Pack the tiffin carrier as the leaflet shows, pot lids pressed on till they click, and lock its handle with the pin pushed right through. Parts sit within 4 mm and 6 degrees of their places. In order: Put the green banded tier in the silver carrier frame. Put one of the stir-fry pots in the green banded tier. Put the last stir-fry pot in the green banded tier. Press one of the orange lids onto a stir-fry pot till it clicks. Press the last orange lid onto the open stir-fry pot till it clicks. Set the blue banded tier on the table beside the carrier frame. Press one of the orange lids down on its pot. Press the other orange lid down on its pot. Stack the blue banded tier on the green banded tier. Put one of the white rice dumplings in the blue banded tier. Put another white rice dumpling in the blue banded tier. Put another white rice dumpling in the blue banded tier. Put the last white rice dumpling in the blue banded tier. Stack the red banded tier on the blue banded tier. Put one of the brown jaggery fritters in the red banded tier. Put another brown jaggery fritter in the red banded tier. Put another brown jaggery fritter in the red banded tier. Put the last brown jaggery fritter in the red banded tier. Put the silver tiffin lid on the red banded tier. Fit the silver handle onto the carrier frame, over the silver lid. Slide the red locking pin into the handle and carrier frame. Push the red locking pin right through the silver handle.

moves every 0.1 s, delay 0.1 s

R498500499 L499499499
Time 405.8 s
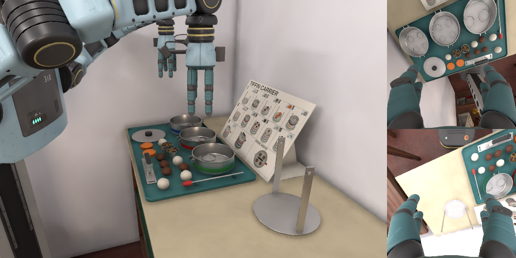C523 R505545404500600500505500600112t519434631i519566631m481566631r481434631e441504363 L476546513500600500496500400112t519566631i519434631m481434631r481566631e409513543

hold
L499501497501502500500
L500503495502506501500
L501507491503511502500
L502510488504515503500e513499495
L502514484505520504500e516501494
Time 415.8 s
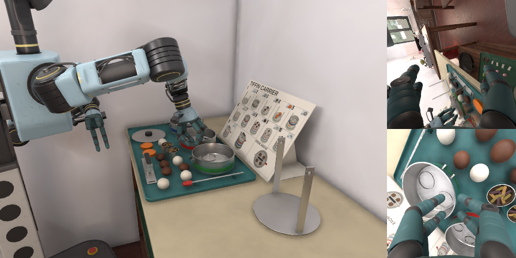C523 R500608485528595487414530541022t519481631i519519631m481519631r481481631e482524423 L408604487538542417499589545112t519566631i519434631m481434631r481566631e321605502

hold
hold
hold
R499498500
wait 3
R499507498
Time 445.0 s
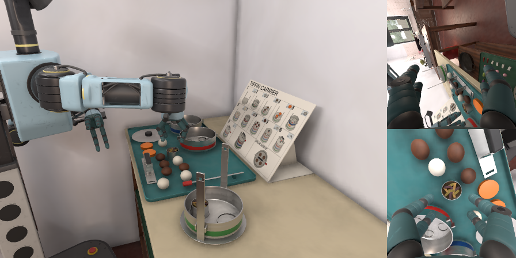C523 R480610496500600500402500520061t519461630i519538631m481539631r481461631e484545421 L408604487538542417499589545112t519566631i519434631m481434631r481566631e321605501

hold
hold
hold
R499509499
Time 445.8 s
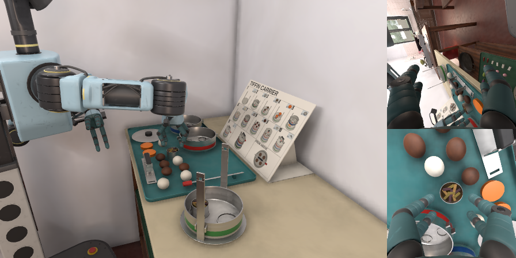C523 R480615496499600500402499521058t519463630i519537631m481537631r481463631e483547421 L408604487538542417499589545112t519566631i519434631m481434631r481566631e321605502

R499516499i500502500m500503500
R499509499
hold
hold
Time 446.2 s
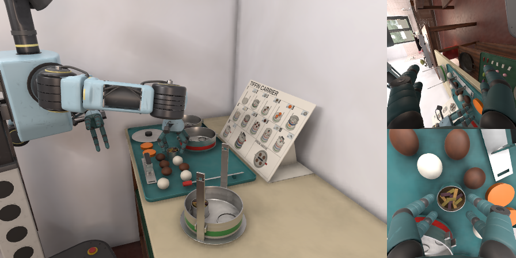C523 R480622496499600500402499520057t519463630i519536631m481536631r481464631e483550422 L408604487538542417499589545112t519566631i519434631m481434631r481566631e321605502

Rt500505500i500495500m500495500r500505500
hold
Rt500505500
Rt500505500i500495500m500495500r500504500
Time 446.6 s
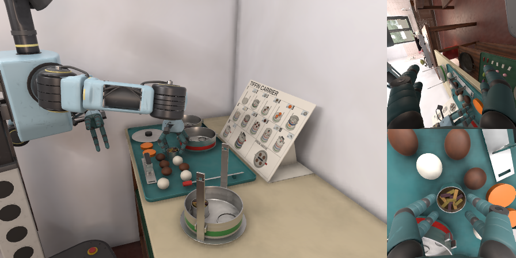C523 R480622496499600500402499521050t519467630i519533631m481533631r481467631e483550421 L408604487538542417499589545112t519566631i519434631m481434631r481566631e321605502

Rt500502500m500496500r500504500
Rt500506499i500489498m500489498r500510498
Rt500511498i500482496m500483496r500517496
Rt500513498i500480495m500482496r500518496
Rt500515497i500479494m500485496r500515496
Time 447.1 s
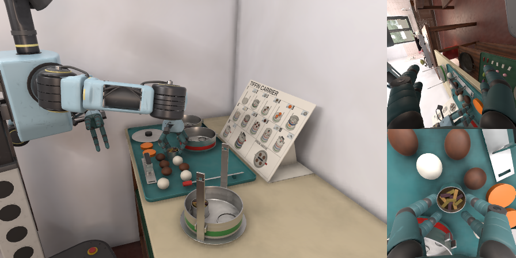C523 R480622496499600500402499521044t519469630i519530631m481524629r481476629e483550421 L408604487538542417499589545112t519566631i519434631m481434631r481566631e321605502

Rt500512498i500483496m500495499r500505499
Rt500509499i500487498m500504502r500496502
Rt500507499i500490498m500509503r500491503
Rt500505500i500492499m500510503r500490503
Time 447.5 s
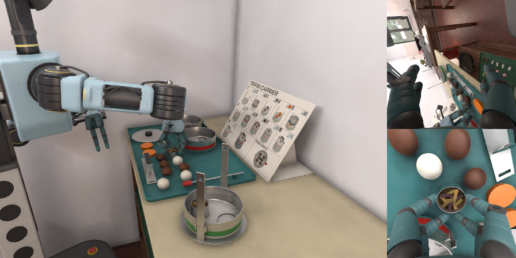C523 R480622496499600500402499521044t519470631i519530631m481512627r481488627e483550421 L408604487538542417499589545112t519566631i519434631m481434631r481566631e321605502

Rt500504500i500493499m500509502r500492502
Rt500503500i500494499m500507501r500493501
R499495500i500495499m500506501r500495501
R499486500i500496500r500496501
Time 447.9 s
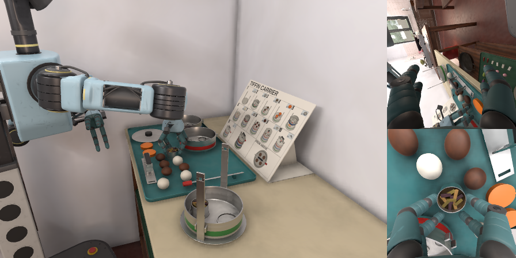C523 R480622496499600500402499521045t519469631i519530631m481523630r481478630e483550421 L408604487538542417499589545112t519566631i519434631m481434631r481566631e321605502

R499474499t500503500m500503501r500497501
R499462497
R498452493500499500500
R498444485i500496499
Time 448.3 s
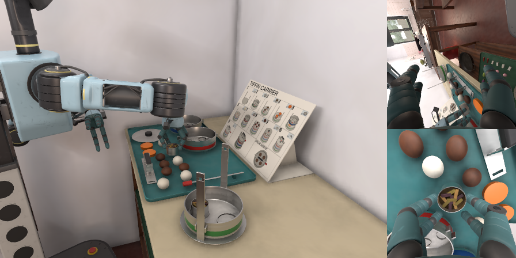C523 R480615496499600500402499521046t519470631i519531632m481527631r481474631e483547420 L408604487538542417499589545112t519566631i519434631m481434631r481566631e321605502

R497444473499496500500t500502499r500499500
R496450458499491500500m500501500
R495462446499485500500
R495475437499480500500t500504500i500493499m500498500r500502500
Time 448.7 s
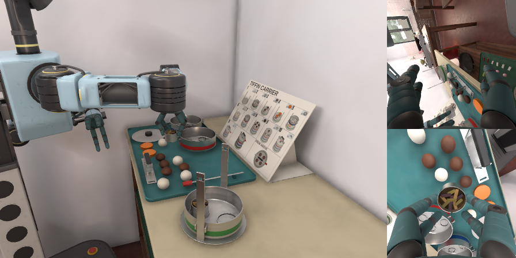C523 R479598489500600501401500517046t519469631i519531631m481527631r481473631e484541412 L408604487538542417499589545112t519566631i519434631m481434631r481566631e321605502

R494488432499477500500t500507499i500489498m500493498r500507498
R494496430499475500500t500509498i500486497m500490497r500510497
R494502429499475501500t500507499i500488498m500494499r500506499
R493504428498475501500t500505499i500491498m500499500r500501500
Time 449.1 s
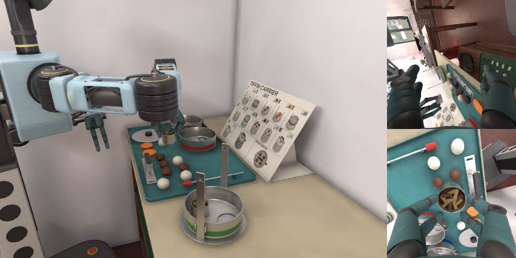C523 R478592468501600501400501493044t519470631i519530631m481523630r481478630e479539391 L408604487538542417499589545112t519566631i519434631m481434631r481566631e321605502

R493505428498475501500t500504500i500493499m500504501r500496501
R493506428499475500500t500503500i500494499m500505501r500495501
R496506429499475500500i500495499m500505501r500495501
R501505429499475500500t500503500m500504501r500496501e434503450 Le500500500
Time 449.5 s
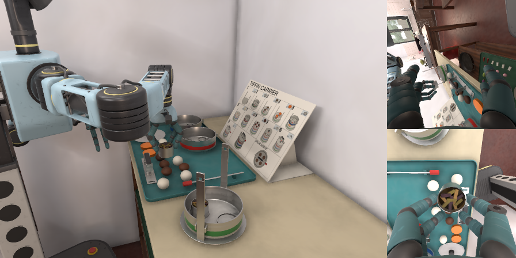C523 R476594445500600501406500466045t519470631i519531631m481523630r481478630e465540369 L408604487538542417499589545112t519566631i519434631m481434631r481566631e321605502

R509504431498475500500i500496500e437504460
R518504434499475500500t500502499m500502500r500498500e444504471
R529504439499475500500m500502500r500498500e459502482
R541503446499475500500i500496499e478500491
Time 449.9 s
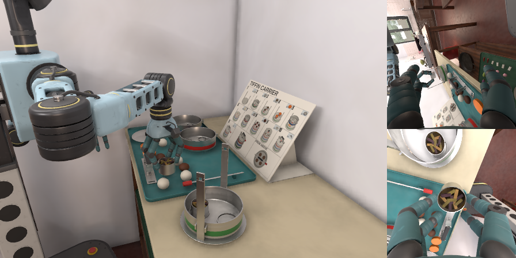C523 R479595422500600501419500441046t519470631i519531632m481526631r481474631e444541354 L408604487538542417499589545112t519566631i519434631m481434631r481566631e321605502

R552502455499475500500t500503500i500494499m500499500r500501500e498500499
R559502464499475499500t500506499i500490498m500494499r500505499e515499506
R563503471499476499500t500510499i500485497m500490498r500510498e526500512
R563507476499479499500t500509498i500486497
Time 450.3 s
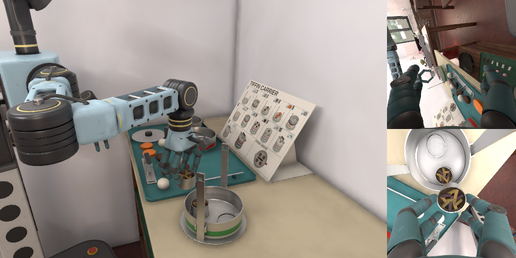C523 R494596407499600501439500421045t519470631i519531631m481526631r481474630e440541353 L408604486538542418499589545112t519566631i519434631m481434631r481566631e321605502

R557513480499484499500t500507499i500489498m500497500r500503500
R547520484t500505500i500492499m500503501r500497501
R534523488499495498500t500503499i500493498m500506501r500494501
R520524492i500494499m500506501r500494501
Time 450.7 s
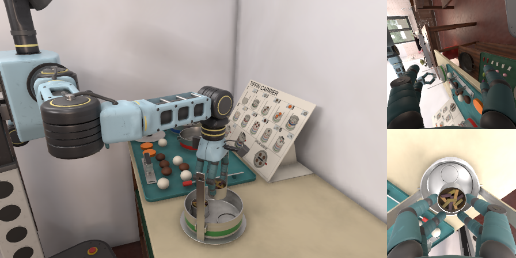C523 R513600400498600501456500410044t519470631i519530631m481520630r481481630e450541357 L408604487538542418499589545112t519566631i519434631m481434631r481566631e321605502

R510519496t500503499i500495499
R504511498m500504501r500497501
Rt500503500i500496499r500497500
hold
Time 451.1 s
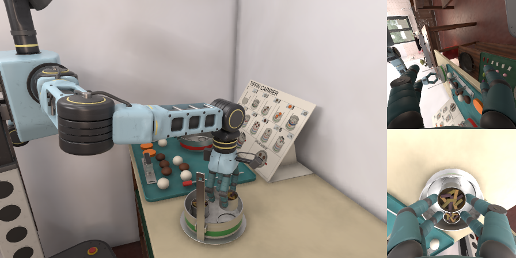C523 R519607398499600500457500410045t519470631i519531631m481525631r481475630e454541360 L408604487538542418499589545112t519566631i519434631m481434631r481566631e321605502

Ri500495499r500499500
Rt500504499i500492499m500498499r500503500
R499500501t500506499i500490498m500495498r500505499
R498506501500501499500m500495499
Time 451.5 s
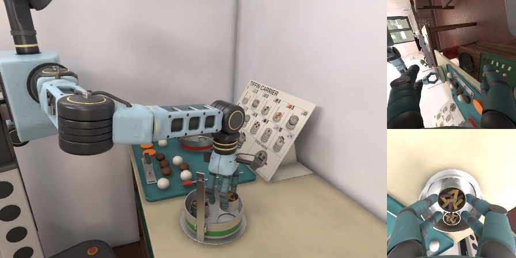C523 R519607397500600500457500410045t519470631i519531631m481526631r481475631e454541360 L408604487538542417499589545112t519566631i519434631m481434631r481566631e321605502

R498514501i500492499m500498500r500502500
R498520501t500504499i500494499m500501500r500499500
R498523500t500503500m500503501r500497501
R498522500i500495500m500503501
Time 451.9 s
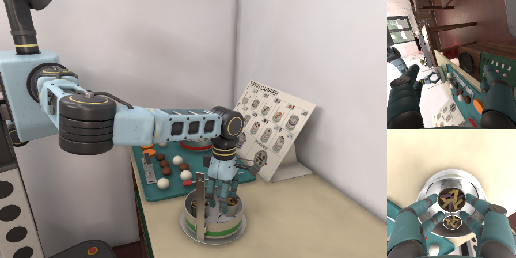C523 R519612398500600500457500410045t519470631i519531631m481523630r481477630e454541360 L408604487538542418499589545112t519566631i519434631m481434631r481566631e321605502

R499519500i500496500m500503501r500497501
R499514500
R499510500t500502500i500497500
R499505500500500500500t500501500i500499500m500499500r500501500
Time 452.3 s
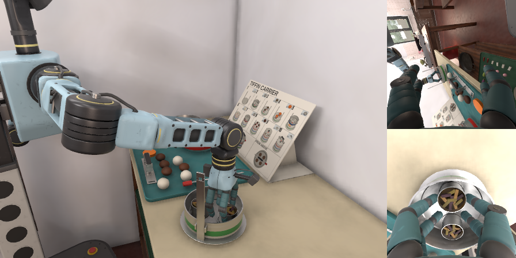C523 R519619398500600500456500410045t519470631i519531632m481526631r481474631e455541361 L408604487538542418499589545112t519566631i519434631m481434631r481566631e321605502

Rt500499500i500501500m500500499r500500499
Rt500496500i500503500m500502500r500498500
Rt500494500i500505500m500505500r500495500
Rt500491499i500508499m500511500r500488500
Rt500495499i500505499m500510500r500489500
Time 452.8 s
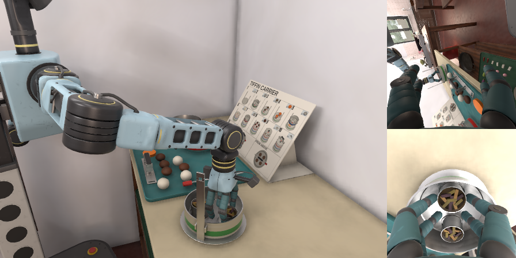C523 R519620398500600500456500410051t519466631i519534632m481527631r481473631e456542361 L408604487538542417499589545112t519566631i519434631m481434631r481566631e321605502

Rt500498500m500508500
hold
hold
Ri500499500
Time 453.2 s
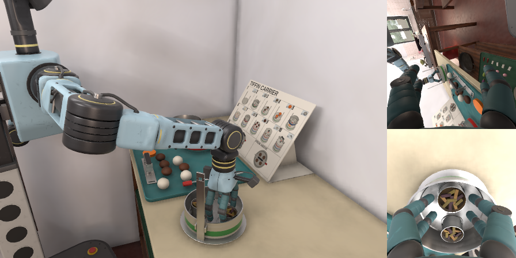C523 R519620398500600500457500410060t519462631i519538631m481538631r481462631e456542361 L408604487538542417499589545112t519566631i519434631m481434631r481566631e321605502

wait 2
R498490501
R497480501
R493467503
R487460506500501500500m500499500r500501500
R475458513500503500500t500504500i500493500m500493500r500507500e483499489
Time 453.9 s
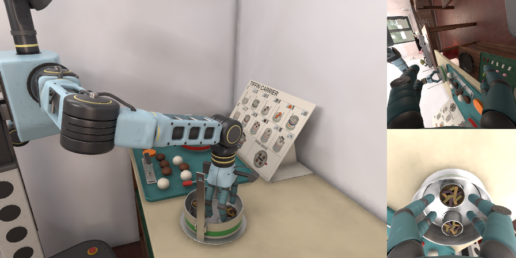C523 R518615398500600500457500410060t519462631i519538631m481538631r481462631e454541360 L408604487538542417499589545112t519566631i519434631m481434631r481566631e321605502

R462461520500505500500t500503500i500498500m500498500r500502500e481500488
R450473527500508501500t500505500i500492500m500492500r500508500e480501488
R444485533500512501500t499500500i500501500m500501500r500499500e482501490
R444495540501514501500e491500495
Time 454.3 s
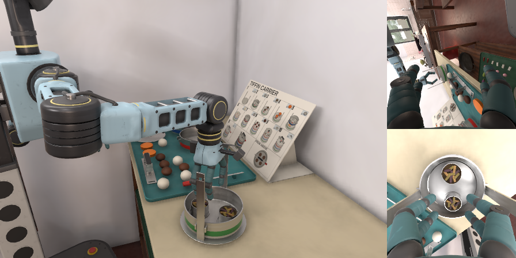C523 R508602403501600500452500412053t519465631i519534631m481534631r481466631e448541356 L408604487538542417499589545112t519566631i519434631m481434631r481566631e321605502

R447500547501515501500e500500500
R452503553501515502500t500499500e513500507
R456505557501515502500e525501514
R461506561501515501500m500501500
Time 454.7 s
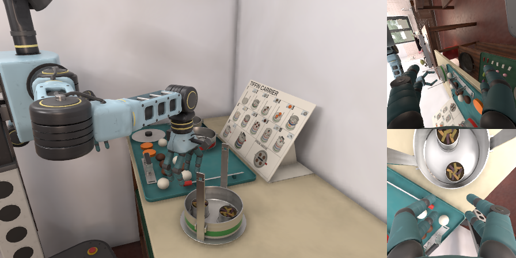C523 R491602417501600500439501421055t518465631i519535631m481535631r481465631e447541355 L408604487538542417499589545112t519566631i519434631m481434631r481566631e321605502

R464507563501515501500
R467507565501515501500
R469507566501515501500
R470507566501515501500e551501555
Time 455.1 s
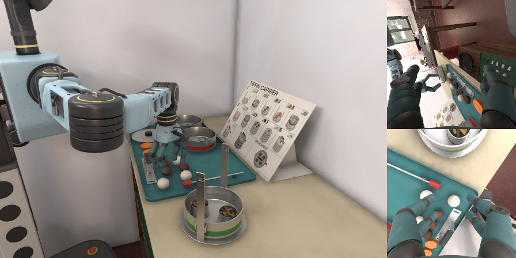C523 R480604437501600500426501432055t518464631i519535631m481535631r481465631e459541364 L408604487538542418499589545112t519566631i519434631m481434631r481566631e321605502

R470507567501515500500e547500562
R471506566501515500500e541502567
R470507566501515500500e535505572
R470507566501515501500e528507574
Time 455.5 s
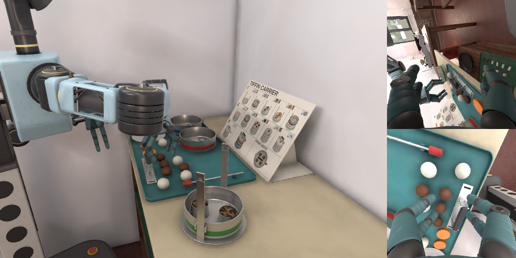C523 R471606458501600500416501446055t518464631i519535631m481535631r481465631e475542383 L408604487538542418499589545112t519566631i519434631m481434631r481566631e321605502

R470507566501514500500e521508576
R471507564501514500500e514507573
R472507562501513500500e507507571
R474509555501510500500
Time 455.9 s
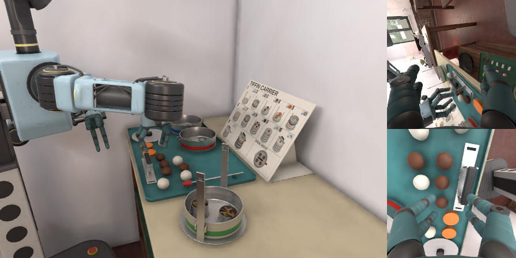C523 R462608479500600499408500460055t518464631i519535631m481535631r481465631e483544407 L408604487538542418499589545112t519566631i519434631m481434631r481566631e321605502

R478511547501506500500
R484514534
R489516522
R494513511
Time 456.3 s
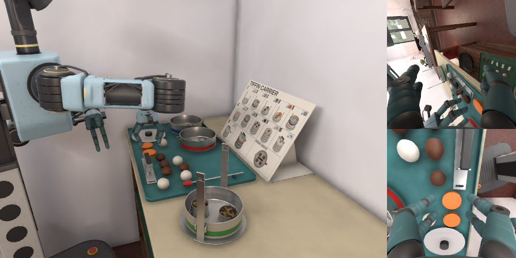C523 R455612496500600499405500468055t518464631i519535631m481535631r481465631e483547426 L408604487538542417499589545112t519566631i519434631m481434631r481566631e321605502

hold
hold
R499500500
hold
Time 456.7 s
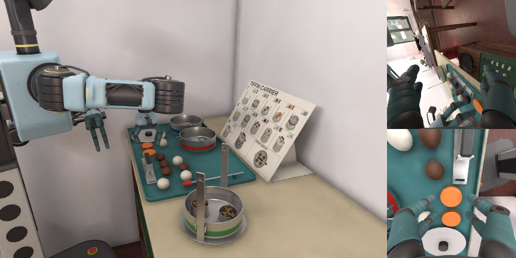C523 R453615498500600500405500468055t518464631i519535631m481535631r481465631e482549429 L408604487538542417499589545112t519566631i519434631m481434631r481566631e321605502

hold
R500509499
R500519499t500501500i500499500m500499500r500501500
R500526498t500506499i500491499m500491499r500509499
R500526499t500501500i500499500m500499500r500501500
